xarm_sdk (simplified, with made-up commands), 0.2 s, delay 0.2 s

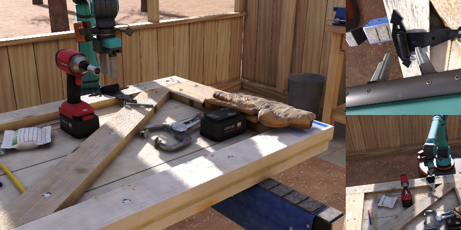R 773 -256 950, -1 0 -100, 100 4 -1, 49. Camera 1966 -897 1292, -74 57 -35, 61 79 -2
arm.set_servo_cartesian([773.5, -255.7, 949.7, -179.7, -0.2, 92.3])
arm.set_gripper_position(379)

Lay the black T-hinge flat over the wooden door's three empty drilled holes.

arm.set_servo_cartesian([774.5, -256.5, 919.9, -179.9, 0.2, 91.8])
arm.set_gripper_position(364)
